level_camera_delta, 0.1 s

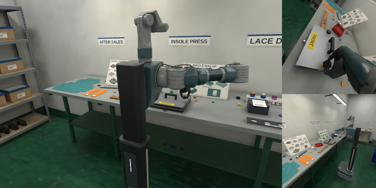R 314 510 1249, -1 100 0, -72 0 69, 16, tips 15 25 124, 15 68 125, 7 45 63, -10 42 56, -22 42 51. Base. Camera 603, -2 35 93, 100 4 0

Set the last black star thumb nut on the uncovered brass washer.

R500500500500500500485t500517496i503482495m500500500r500501499l501500500 B500500500
